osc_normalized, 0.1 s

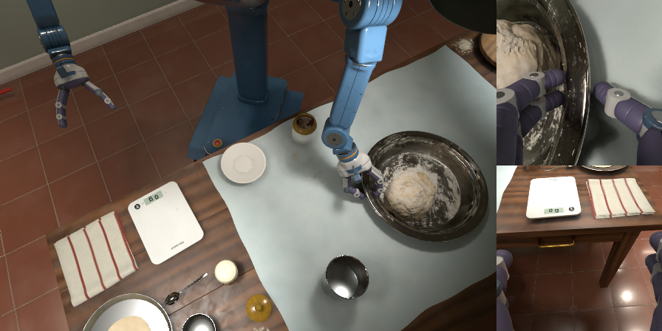R 580 -288 187, 65 56 -51, 67 -74 5, 126, tips 0 -75 146, 12 74 147, -12 74 147. L 539 575 47, 29 60 -74, 40 -78 -48, 27, tips 0 23 146, 12 -21 147, -12 -22 147. Camera 984 389 997, -41 -17 -90, -29 95 -5

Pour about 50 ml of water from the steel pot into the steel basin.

[0.000, 0.000, 0.000, 0.000, 0.000, 0.000, -1.00, 0.000, 0.000, 0.000, 0.000, 0.000, 0.000, 0.000, 0.000, 0.000, 0.000, 0.002, 0.000, 0.000, 0.000, 0.000, 0.65, 0.000, -0.010, 0.000, 0.000, 0.000, 0.000, 0.000, 0.000, 0.000]
